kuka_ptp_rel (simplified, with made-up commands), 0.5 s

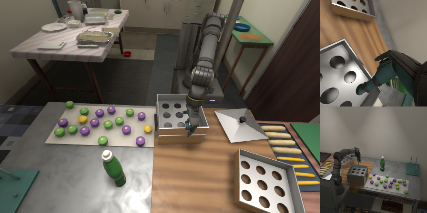R joints 3 16 -13 94 2 52 -29, 492 -112 1061, -32 -24 -92, 93 13 -35, 61, tips 13 -11 103, 13 89 104, 5 37 63. Torso joints 580. Base. Camera 864 -237 1554, -69 2 -73, -2 100 4

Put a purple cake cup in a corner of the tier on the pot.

PTP_REL {A1 9.96, A2 -6.51, A3 -2.01, A4 4.75, A5 10.42, A6 1.12, A7 -16.38}
GRIP(39.6)
SET_thumb({thumb_x -0.3, thumb_y 15.3, thumb_z 1.5})
SET_index({index_x 0.1, index_y -15.6, index_z 1.2})
SET_middle({middle_x 0.0, middle_y 0.3, middle_z 0.7})
